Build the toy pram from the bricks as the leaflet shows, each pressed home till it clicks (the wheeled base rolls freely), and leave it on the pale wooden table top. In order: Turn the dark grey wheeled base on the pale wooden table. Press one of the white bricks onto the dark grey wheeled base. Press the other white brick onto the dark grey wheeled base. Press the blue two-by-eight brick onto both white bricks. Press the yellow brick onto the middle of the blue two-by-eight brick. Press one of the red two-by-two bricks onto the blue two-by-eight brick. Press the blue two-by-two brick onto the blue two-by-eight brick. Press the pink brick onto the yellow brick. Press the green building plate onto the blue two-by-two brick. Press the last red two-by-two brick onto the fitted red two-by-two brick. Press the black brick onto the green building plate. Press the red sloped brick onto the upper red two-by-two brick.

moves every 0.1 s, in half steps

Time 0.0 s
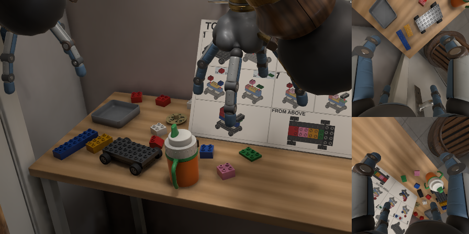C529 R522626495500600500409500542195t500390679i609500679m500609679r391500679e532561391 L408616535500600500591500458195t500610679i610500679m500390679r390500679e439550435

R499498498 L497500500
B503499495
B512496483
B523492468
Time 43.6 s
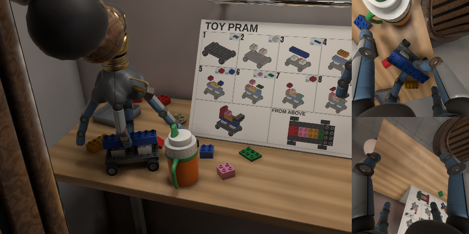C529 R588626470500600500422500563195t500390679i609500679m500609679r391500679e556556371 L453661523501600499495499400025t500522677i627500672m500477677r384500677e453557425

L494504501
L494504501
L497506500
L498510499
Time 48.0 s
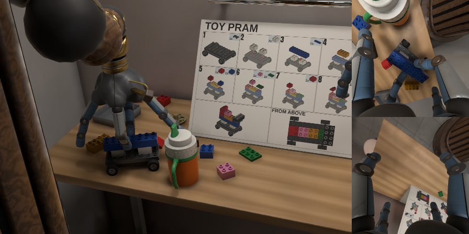C529 R588626470500600500422500563195t500390679i609500679m500609679r391500679e556556371 L453662523502600499494499400040t500529677i629500671m500470677r379500675e452557425

L488458513500488500500i508500495r477500485
L480450525498480499500t500508501i513500489m500492501r484500489
L471460536497472500500i512500491r489500491
L466476544499466502500i510500492r489500491e518502543
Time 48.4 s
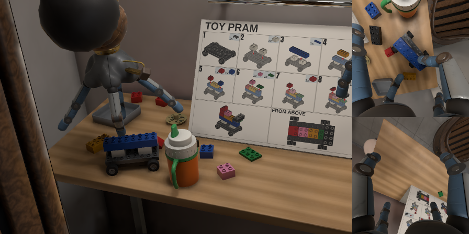C529 R588626470500600500422500563195t500390679i609500679m500609679r391500679e556556371 L449653529502600498511498401062t500540678i641500661m500459679r361500664e457555428

L464488546500464500500i506500495r491500492
L464496543500464500500r495500496
L465504539502466501500t500501500
L464512536500466503500i503500497
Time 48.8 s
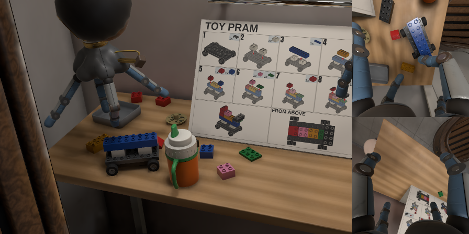C529 R588626470500600500422500563195t500390679i609500679m500609679r391500679e556556371 L441653538501600499537499407063t500541678i643500660m500459679r355500658e461556439

L465520531502464501500
L464528529502464501500r498500498
L466536523502468501500
L469540519502470501500
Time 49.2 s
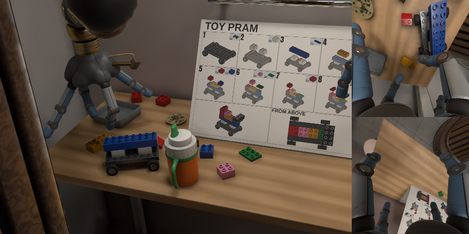C529 R588626470500600500422500563195t500390679i609500679m500609679r391500679e556556371 L434660544500600499560499420063t500541678i643500660m500459679r356500659e462556449

L473544513502476501500
L480542508503482500500
L486534502503490500500
L493522500500496500500
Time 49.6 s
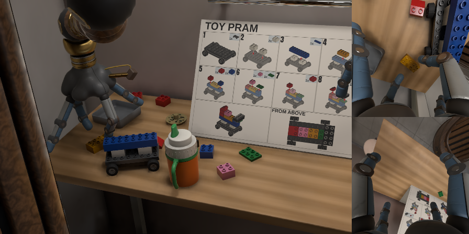C529 R588626470500600500422500563195t500390679i609500679m500609679r391500679e556556371 L431668545500600500569500428063t500541678i643500660m500459679r356500659e461557454

L496510499500498500500
hold
hold
L497516500t500498500i503500497m500502500r498500498
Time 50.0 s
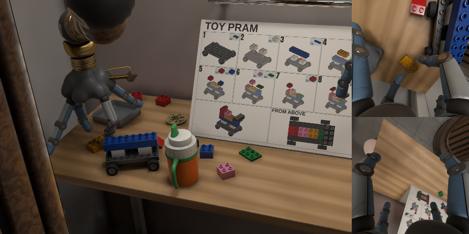C529 R588626470500600500422500563195t500390679i609500679m500609679r391500679e556556371 L430669545500600500570500428063t500541678i643500660m500459679r356500659e461558455

L497532500t500493500m500508500
L497532500t500489500m500511500
L500522500t500489500i503500497m500512500
L498512499t500489500m500512500
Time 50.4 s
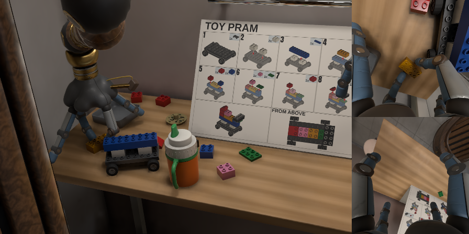C529 R588626470500600500422500563195t500390679i609500679m500609679r391500679e556556371 L431675546500600500570500428041t500530679i643500661m500469679r357500660e459559456

Lt500489500m500512500
Lt500493497i502500498m500510495r499500499
L497496500t500499500i504500497m500502500r497500497
L498484499t500492496i502500498m500513494r499500499
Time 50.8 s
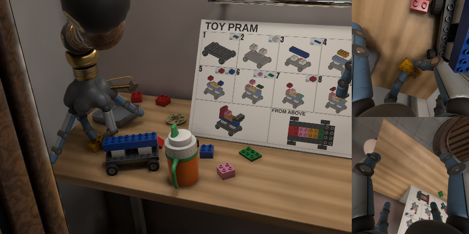C529 R588626470500600500422500563195t500390679i609500679m500609679r391500679e556556371 L430675546500600500570500428029t500525678i643500660m500476678r357500661e459559456

L500468497500502500500t500482491i499500500m500525487r501500501
L510446490500512500500t500473483i493500505m500538474r505500504e510490473
L521430485500522500500t500473483i492500506m500538473r508500506
L531432478500530500500t500475484i492500506m500536475r509500507
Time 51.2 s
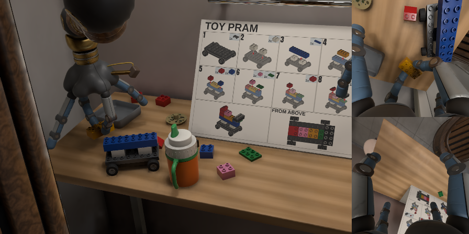C529 R588626470500600500422500563195t500390679i609500679m500609679r391500679e556556371 L434662543500600501561501421025t500522677i637500664m500478678r364500666e461557450

L536442471500534500500t500476486i492500506m500535476r508500506
L537454465498536499500t500477486i492500505r508500505
L540462462498538499500i492500505m499534477r504500503
L539470459499538502500i492500505
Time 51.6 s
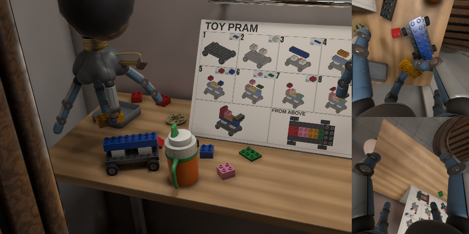C529 R588626470500600500422500563195t500390679i609500679m500609679r391500679e556556371 L443653536500600501537501407025t500522678i628500670m500478678r371500671e462554438

L540476455499538502500t500478487i492500505m499534478r503500502
L538484454498536499500i491500505r501500500
L536494454498534499500
L528508461500528500500
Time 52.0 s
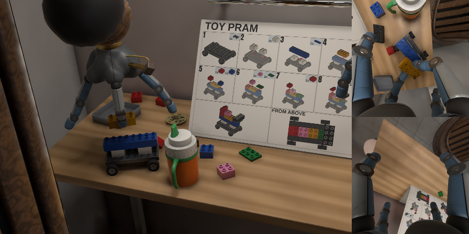C529 R588626470500600500422500563195t500390679i609500679m500609679r391500679e556556371 L451650526500600500511500401025t500522678i619500676m500478678r377500675e459553426

L519518470500520500500i496500502m500533478e479506475
L510522483498512499500
L503520492
L501512498
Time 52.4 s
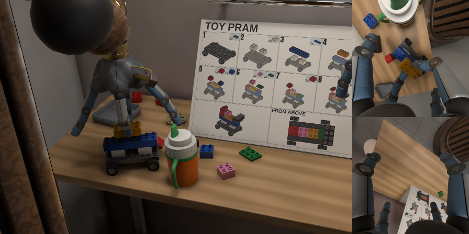C529 R588626470500600500422500563195t500390679i609500679m500609679r391500679e556556371 L454655522500600500503500400025t500522678i616500677m500478678r377500675e456554423

hold
L497500500
hold
hold
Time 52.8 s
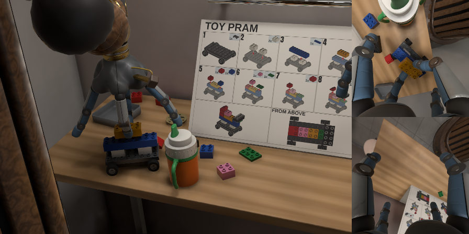C529 R588626470500600500422500563195t500390679i609500679m500609679r391500679e556556371 L454655523500600500503500400025t500522678i616500677m500478678r377500675e456554423

hold
L498502499502502501500
L501506498
L501508498
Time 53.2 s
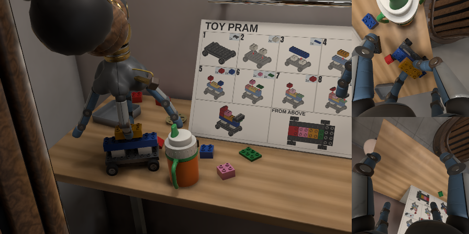C529 R588626470500600500422500563195t500390679i609500679m500609679r391500679e556556371 L454656522499600501502501400025t500522678i616500677m500478678r377500675e456554423

L498506499
L497504500
L497504500
L497504500
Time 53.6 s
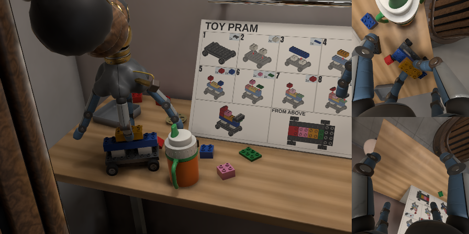C529 R588626470500600500422500563195t500390679i609500679m500609679r391500679e556556371 L454657523499600501502501400025t500522678i616500677m500478678r377500675e455554423

L494504501
L496508499
L497514498
L497522498
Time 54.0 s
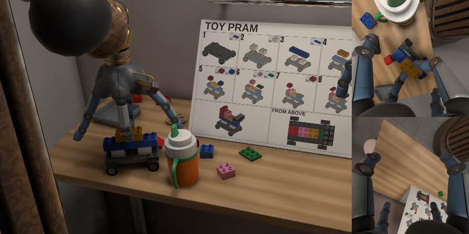C529 R588626470500600500422500563195t500390679i609500679m500609679r391500679e556556371 L454658523500600501502501400025t500522678i616500677m500478678r377500675e455555423

L497526498
Lt500477486m500534477
L496520499t500476485m500537475
Lt500475484m500539473
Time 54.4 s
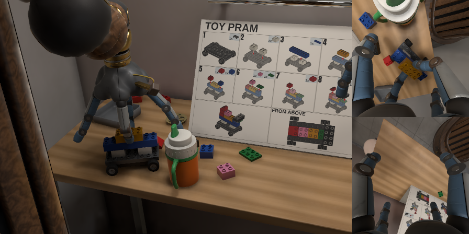C529 R588626470500600500422500563195t500390679i609500679m500609679r391500679e556556371 L454659523500600501502501400024t500521677i616500677m500477677r377500675e455555424

Lt500474483m500540472
L496518499t500480488m500532480r495500497
L496508499t500493497m500512495r498500499
L496500499t500501500m500500501r499500500
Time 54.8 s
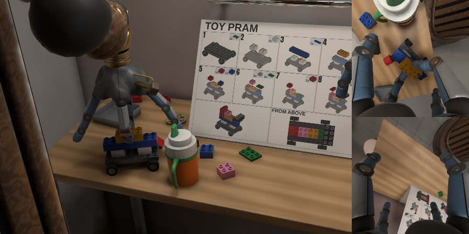C529 R588626470500600500422500563195t500390679i609500679m500609679r391500679e556556371 L454659523500600501502501400026t500522677i616500677m500477678r376500674e455555424

L497500498t500501500m500499500r501500500
Lt500501499m500498499
Lt500501499m500498499r502500501
L498498499t500506500i510500495m500494500r492500495
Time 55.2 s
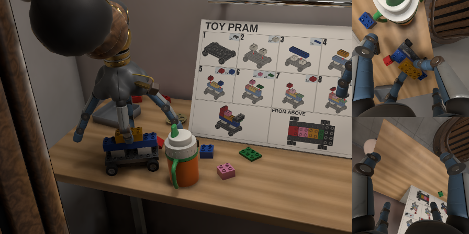C529 R588626470500600500422500563195t500390679i609500679m500609679r391500679e556556371 L454659522500600501502501400031t500524677i616500677m500474678r378500675e455555423

L496486502t500509502i517500491m500493501r485500490
L496470509499498502500t500506502i523500486m500493501r485500490
L490458535498494503500t500503501i519500486m500497501r486500490
L484454563497488508500i513500489r489500491
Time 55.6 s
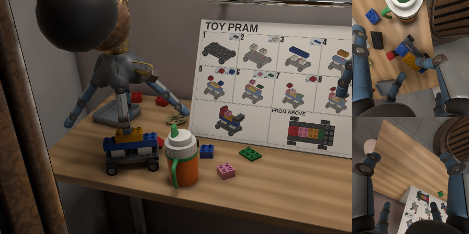C529 R588626470500600500422500563195t500390679i609500679m500609679r391500679e556556371 L453652527497600500505500400044t500532679i639500663m500468679r361500664e457554425

L478470585495482511500i508500493r492500493e509520586
L475488596495480511500e491532602
L474502594497482510500i503500498r495500496e486528601
L475508586497484510500
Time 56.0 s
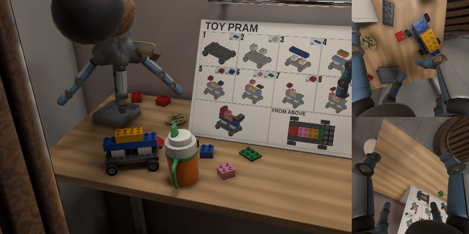C529 R588626470500600500422500563195t500390679i609500679m500609679r391500679e556556371 L448649547489599495520497402044t500532678i646500657m500468679r356500660e457559446

L479510581499484509500
L479512576501484508500r499500499e478518588
L482514573501486508500e475516583
L480518572500488507500e483504584
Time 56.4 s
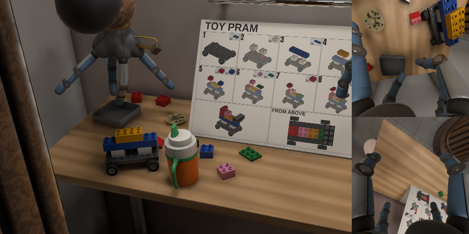C529 R588626470500600500422500563195t500390679i609500679m500609679r391500679e556556371 L443652564482598491531497405044t500532678i646500658m500468679r354500658e454562465

L483520572500488507500e493492589
L481522570501486508500
L483526564503488507500
L487532555504490505500
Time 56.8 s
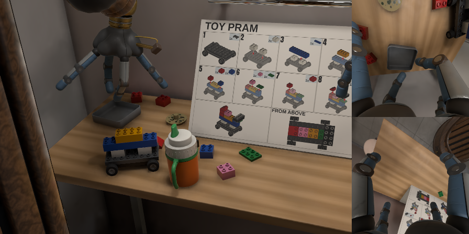C529 R588626470500600500422500563195t500390679i609500679m500609679r391500679e556556370 L439658578476596488540498409044t500532678i646500658m500468679r354500658e453559485

L492534539502494504500
L496528519
L501516506503500500500
hold
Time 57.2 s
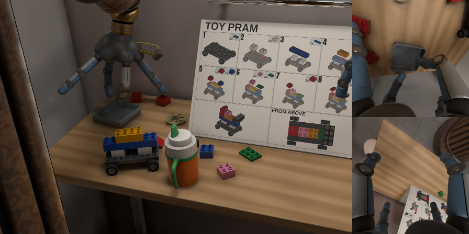C529 R588626470500600500422500563195t500390679i609500679m500609679r391500679e556556370 L438663582474596487542499409044t500532678i646500658m500468679r354500658e451557494

L501500498
hold
L498500499501500498500
L498506499
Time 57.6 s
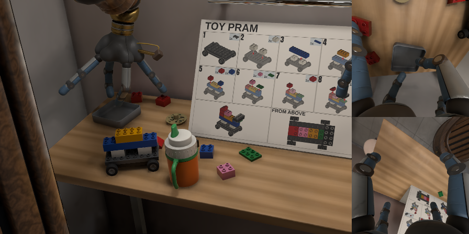C529 R588626470500600500422500563195t500390679i609500679m500609679r391500679e556556370 L439663582475596488542500409044t500532678i646500658m500468679r354500658e451558493

L498516499
L497522500
L497520500
L497512500
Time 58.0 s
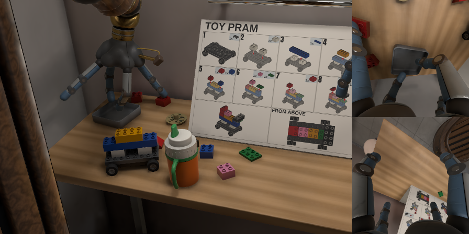C529 R588626470500600500422500563195t500390679i609500679m500609679r391500679e556556371 L439667582476596489542500409044t500532678i646500657m500468679r354500658e450558495

L497506498i499500501
L496504492
L495502484
L491502469
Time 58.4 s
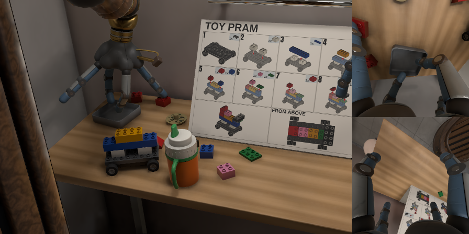C529 R588626470500600500422500563195t500390679i609500679m500609679r391500679e556556371 L438668580477597489543500410044t500532678i647499656m500468679r354500658e450559493

L484502454i499501501
L478500445e496516450
L479500440i498501501
L480502439
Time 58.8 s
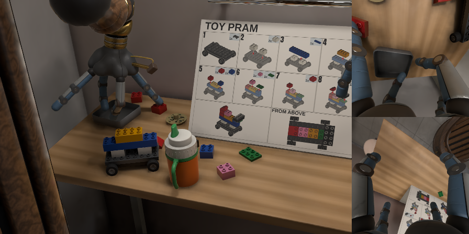C529 R588626470500600500422500563195t500390679i609500679m500609679r391500679e556556370 L435668569476597490542501409044t500532678i647500657m500468679r354500658e448563480

L479502440i498500501
L479502440i496500503
L479502440i496501503
L481502442i496501502e491508454
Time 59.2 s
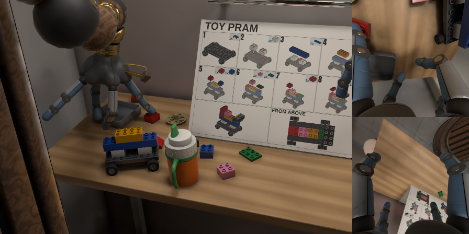C529 R588626470500600500422500563195t500390679i609500679m500609679r391500679e556556371 L431667557477597490542501409044t500532678i642499661m500468679r354500658e444568466

L479504443i504501495e496504458
L482504453i505501494e496504468
L487504466i506502493
L492502480i505502493
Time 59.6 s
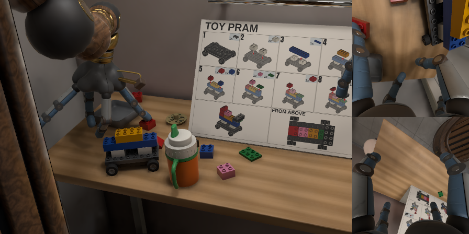C529 R588626470500600500422500563195t500390679i609500679m500609679r391500679e556556371 L429668549477597490543501410044t500532678i645500659m500468679r354500658e442569457

Li505502493
Li501501497
Li502501496
Lt500501500i503501495m500499500
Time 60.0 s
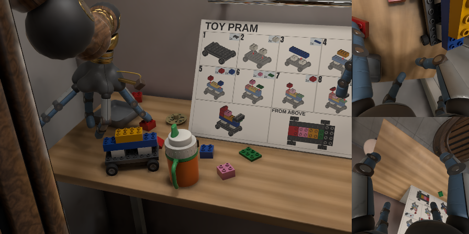C529 R588626470500600500422500563195t500390679i609500679m500609679r391500679e556556371 L429668549477597489543500410044t500532678i646500658m500468679r354500658e443569456

L497496498t500507500i504501494m500493500
L498490496t500509500i505501493m500491500
L497482498i506501492
L497476500i504500495
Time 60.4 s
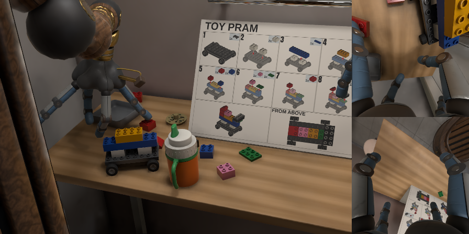C529 R588626470500600500422500563195t500390679i609500679m500609679r391500679e556556371 L428665548476596489542500409061t500540678i647501657m500460679r354500658e443568456

L497472500i501499499
L498472499i500499500
L509468504501494498500
L528464513505486496500i502500498
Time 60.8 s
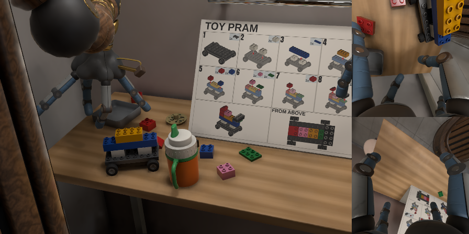C529 R588626470500600500422500563195t500390679i609500679m500609679r391500679e556556371 L430658549477597489545501411062t500541678i644500660m500459679r354500658e445567455

L548474522507480493500i503500497
L562496530510474490500
L570514533511470488500
L571522534509470487500
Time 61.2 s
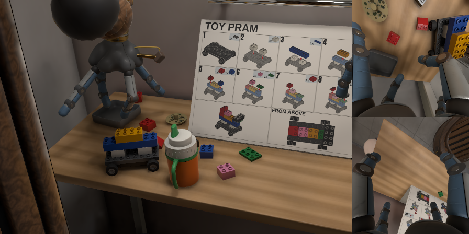C529 R589626470500600500422500563195t500390679i609500679m500609679r391500679e556556371 L445658556485599492562503422062t500541678i643500660m500459679r354500658e453563460

L568524532509472487500
L563526529509474487500i504500496
L552528523508478489500
L539530518507482490500
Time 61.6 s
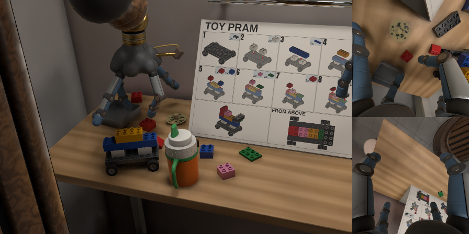C529 R588626470500600500422500563195t500390679i609500679m500609679r391500679e556556371 L458664562494600495576501435062t500541678i644500660m500459679r354500658e459558467

L522528511505488494500
L509524504
L502514501
hold
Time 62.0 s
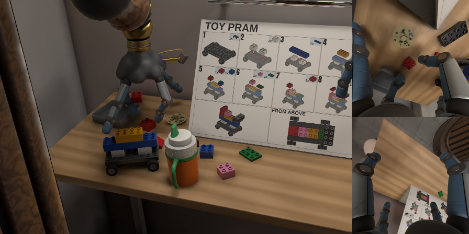C529 R588626470500600500422500563195t500390679i609500679m500609679r391500679e556556371 L461669563496600496578500438062t500541678i644500660m500459679r354500658e459558470

hold
hold
hold
L497516500t500498500i502500498m500503500
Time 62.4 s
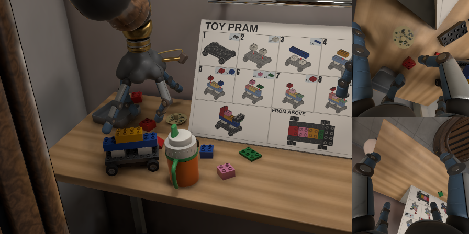C529 R588626470500600500422500563195t500390679i609500679m500609679r391500679e556556371 L461669563497600496578500438062t500541678i644500660m500459679r354500658e459558469

L498530503500502500500t500492500m500509500
L496532502t500489500m500512500
L496522502t500489501i503500497m500512500
L497510500501502498500t500489501m500513500
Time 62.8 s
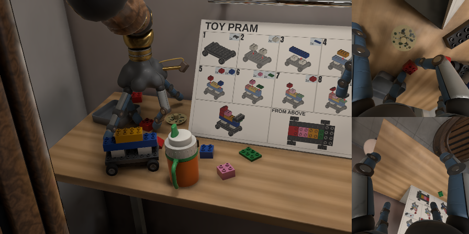C529 R588626470500600500422500563195t500390679i609500679m500609679r391500679e556556371 L461675564496600496578500437039t500529679i642500661m500471679r354500658e457559473

Lt500494500m500505499
Lt500492496i502500498m500513494r503500502
L498496499t500497500i504500496m500503500r500500499
L497486498t500494498i504500497m500508497r501500500
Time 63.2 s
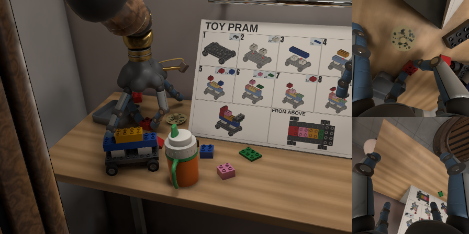C529 R588626470500600500422500563195t500390679i609500679m500609679r391500679e556556371 L461675564497600496577500436029t500524679i641500662m500476679r356500659e457560472

L496470495500502500500t500483492i501500499m500522488r504500504
L492446480500510500500t500474483i497500502m500536474r505500504e513494465
L485428462500518500500t500476484i492500506m500535476r508500506e515494442
L478428445501526498500t500477486i492500506m500533479r508500506e524486429
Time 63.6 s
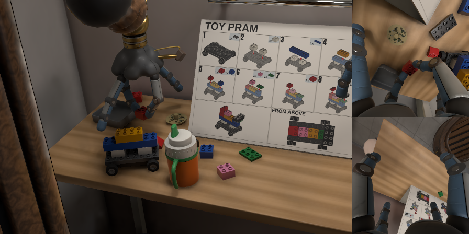C529 R588626470500600500422500563195t500390679i609500679m500609679r391500679e556556371 L459662558497600498571501429025t500522678i638500664m500478678r362500664e459559463

L476436431498534499500i492500506m500533479r508500506e517488421
L483446428497536500500t500477486i492500505m500534478r508500505e499498423
L488458435499536502500i492500505r508500505e486504428
L497466439499536502500i492500505r508500505
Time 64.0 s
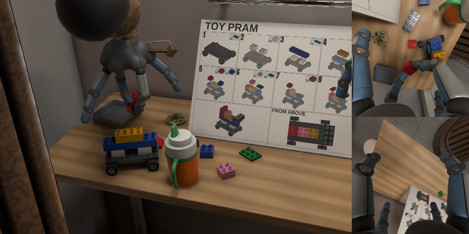C529 R588626470499600500422500563195t500390679i609500679m500609679r391500679e556556371 L456651544497600499549501413025t500522678i628500671m500477678r371500670e459558444

L506472440497536500500i492500505r508500505
L515478442497536500500i492500505r509500505
L521484444499538502500i494500503r509500504
L524492446499536502500r507500503
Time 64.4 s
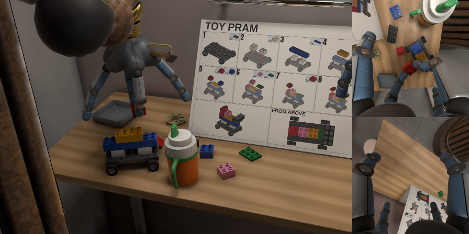C529 R588626470500600500422500563195t500390679i609500679m500609679r391500679e556556371 L460647531497600500523501403025t500522678i620500676m500477678r381500675e455558430

L524498450497532500500
L521508461497528500500t500478487i498500501
L517518470499522502500
L508524481499512502500
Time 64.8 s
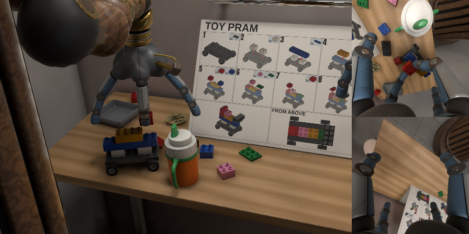C529 R588626470500600500422500563195t500390679i609500679m500609679r391500679e556556371 L465649523496600500504500400025t500522678i618500677m500478678r384500676e450558423

L503522492498506499500
L500512497
hold
hold
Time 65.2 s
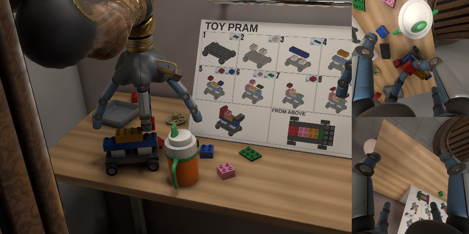C529 R588626470500600500422500563195t500390679i609500679m500609679r391500679e556556371 L465652523496600499502500400025t500522678i617500677m500478678r384500676e449559423

hold
hold
L498508499502500501500
L500514500
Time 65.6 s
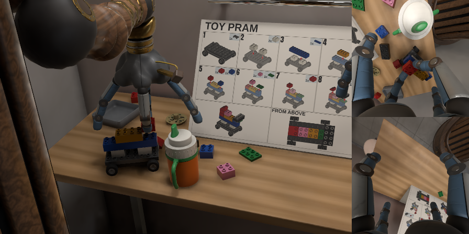C529 R588626470500600500422500563195t500390679i609500679m500609679r391500679e556556371 L466653523496600500502500400025t500522678i617500677m500478678r384500676e449559423

L500514500
L498512499
L496512499
L496510499
